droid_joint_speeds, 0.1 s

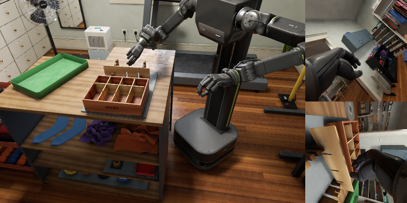R joints 25 34 -29 120 18 -70 -21, 558 -179 702, 56 -38 -74, 62 78 8, 13, tips 12 26 104, 20 52 105, 5 52 105, -8 34 56, -18 32 50. L joints 22 94 -41 123 -34 -24 120, 530 353 805, 72 -11 -68, -67 14 -73, 13, tips 13 -26 104, 20 -52 105, 5 -52 105, -9 -34 55, -18 -33 50. Torso joints 757. Base. Camera 1047 800 1320, -42 -64 -64, -83 56 -2

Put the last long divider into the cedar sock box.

[0.00, 0.00, 0.00, 0.00, 0.00, 0.00, 0.00, 0.84, 0.000, 0.000, 0.000, 0.000, 0.000, 0.000, 0.000, 0.000, 0.000, 0.000, 0.000, 0.000, 0.000, 0.000, 0.000, 0.18, 0.14, -0.27, -0.06, -0.47, -0.06, 0.55, 0.84, 0.000, 0.000, 0.000, 0.000, 0.000, 0.000, 0.000, 0.000, 0.000, 0.000, 0.000, 0.000, 0.000, 0.000, 0.000, 0.000, 0.000, 0.000, 0.00]
